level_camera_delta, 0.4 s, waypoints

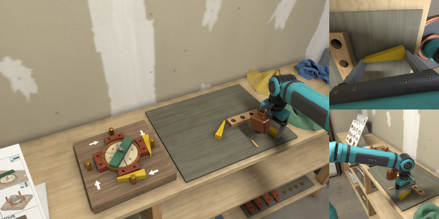R 438 817 794, 0 100 0, 58 0 -81, 99. Camera 1710, -1 67 75, 100 1 0

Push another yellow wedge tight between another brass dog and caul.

R487440496500501500490
